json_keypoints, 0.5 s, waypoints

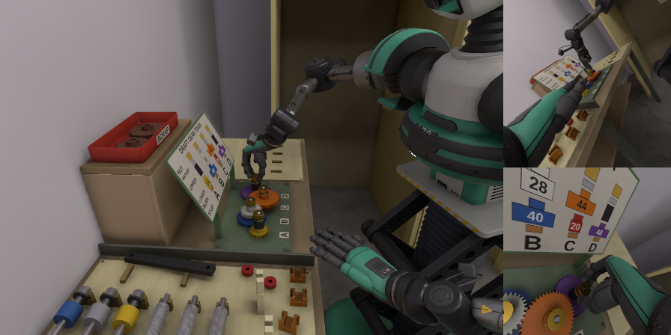R 424 -308 78, 1 1 -100, 53 -85 0, 22, tips 14 25 125, 23 62 125, 7 62 126, -10 41 61, -21 40 56. L 318 108 51, 15 -44 -88, -31 83 -47, 30, tips 55 -104 74, 27 -144 97, 4 -153 102, -17 -145 98, -40 -122 85. Base. Camera 578 510 547, -15 -87 -47, -98 19 -3
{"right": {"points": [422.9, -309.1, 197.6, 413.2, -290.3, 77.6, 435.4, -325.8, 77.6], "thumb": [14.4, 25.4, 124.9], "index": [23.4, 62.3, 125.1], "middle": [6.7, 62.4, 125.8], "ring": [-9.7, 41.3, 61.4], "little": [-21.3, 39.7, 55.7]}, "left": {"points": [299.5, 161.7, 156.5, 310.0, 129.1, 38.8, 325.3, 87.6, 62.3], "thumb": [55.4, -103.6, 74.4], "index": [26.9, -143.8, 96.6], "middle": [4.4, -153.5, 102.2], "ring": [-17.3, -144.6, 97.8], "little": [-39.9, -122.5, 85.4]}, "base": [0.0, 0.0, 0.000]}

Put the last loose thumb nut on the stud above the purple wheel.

{"right": {"points": [423.8, -309.7, 197.6, 425.3, -289.6, 77.5, 423.8, -330.8, 77.6], "thumb": [13.9, 24.9, 124.9], "index": [23.3, 61.8, 124.6], "middle": [7.3, 62.8, 125.6], "little": [-21.1, 39.6, 55.4]}, "left": {"points": [300.0, 161.6, 156.4, 310.4, 129.0, 38.7, 325.7, 87.6, 62.1], "thumb": [55.8, -103.8, 73.6], "index": [27.5, -142.9, 97.0], "middle": [4.3, -152.8, 101.8], "ring": [-17.4, -144.7, 97.7]}, "base": [0.1, 0.0, 0.000]}
